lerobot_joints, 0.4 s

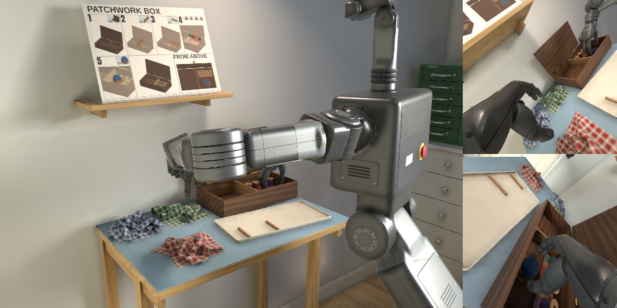R joints 74 56 -92 97 94 -39 -41, 486 -209 62, 16 -5 -99, 32 95 0, 62, tips 15 8 124, 23 85 125, 7 85 125, -10 41 66, -22 39 59. L joints 107 80 -117 113 108 -24 -24, 462 277 201, 25 -23 -94, -69 64 -34, 73, tips 15 -2 125, 24 -90 126, 6 -91 125, -10 -40 66, -21 -39 60. Torso joints 320. Base. Camera -393 1082 604, 62 -74 -26, -77 -64 -2
{"right_j1.pos": 74.1, "right_j2.pos": 56.2, "right_j3.pos": -92.3, "right_j4.pos": 96.7, "right_j5.pos": 94.3, "right_j6.pos": -38.7, "right_j7.pos": -41.3, "right_grip.pos": 64, "right_thumb_x.pos": 15.3, "right_thumb_y.pos": 8.3, "right_thumb_z.pos": 124.3, "right_index_x.pos": 23.3, "right_index_y.pos": 85.0, "right_index_z.pos": 125.3, "right_middle_x.pos": 6.6, "right_middle_y.pos": 84.8, "right_middle_z.pos": 125.2, "right_ring_x.pos": -9.6, "right_ring_y.pos": 40.6, "right_ring_z.pos": 65.9, "right_little_x.pos": -21.5, "right_little_y.pos": 39.3, "right_little_z.pos": 59.4, "left_j1.pos": 106.8, "left_j2.pos": 80.0, "left_j3.pos": -116.6, "left_j4.pos": 113.2, "left_j5.pos": 108.4, "left_j6.pos": -23.5, "left_j7.pos": -24.3, "left_grip.pos": 76, "left_thumb_x.pos": 15.4, "left_thumb_y.pos": -2.4, "left_thumb_z.pos": 124.5, "left_index_x.pos": 23.8, "left_index_y.pos": -90.4, "left_index_z.pos": 125.7, "left_middle_x.pos": 6.4, "left_middle_y.pos": -90.9, "left_middle_z.pos": 125.3, "left_ring_x.pos": -9.8, "left_ring_y.pos": -40.0, "left_ring_z.pos": 66.0, "left_little_x.pos": -21.1, "left_little_y.pos": -38.7, "left_little_z.pos": 59.8, "t1.pos": 319.7, "forward.pos": 0.0, "left.pos": 0.0, "turn_left.pos": 0.0}

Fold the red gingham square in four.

{"right_j1.pos": 81.5, "right_j2.pos": 59.8, "right_j3.pos": -93.5, "right_j4.pos": 104.7, "right_j5.pos": 86.9, "right_j6.pos": -39.7, "right_j7.pos": -20.3, "right_grip.pos": 64, "right_thumb_x.pos": 15.2, "right_thumb_y.pos": 8.1, "right_thumb_z.pos": 124.3, "right_index_x.pos": 23.3, "right_index_y.pos": 85.2, "right_index_z.pos": 125.3, "right_middle_x.pos": 6.5, "right_middle_y.pos": 85.0, "right_middle_z.pos": 125.2, "right_ring_x.pos": -9.6, "right_ring_y.pos": 39.9, "right_ring_z.pos": 65.4, "right_little_x.pos": -20.8, "right_little_y.pos": 38.6, "right_little_z.pos": 59.6, "left_j1.pos": 106.8, "left_j2.pos": 80.0, "left_j3.pos": -116.6, "left_j4.pos": 113.2, "left_j5.pos": 108.4, "left_j6.pos": -23.5, "left_j7.pos": -24.3, "left_grip.pos": 76, "left_thumb_x.pos": 15.5, "left_thumb_y.pos": -2.5, "left_thumb_z.pos": 124.4, "left_index_x.pos": 23.7, "left_index_y.pos": -90.6, "left_index_z.pos": 125.7, "left_middle_x.pos": 6.4, "left_middle_y.pos": -91.3, "left_middle_z.pos": 125.3, "left_ring_x.pos": -9.8, "left_ring_y.pos": -39.9, "left_ring_z.pos": 66.0, "left_little_x.pos": -20.8, "left_little_y.pos": -38.7, "left_little_z.pos": 59.8, "t1.pos": 319.6, "forward.pos": 0.1, "left.pos": 0.0, "turn_left.pos": 0.0}
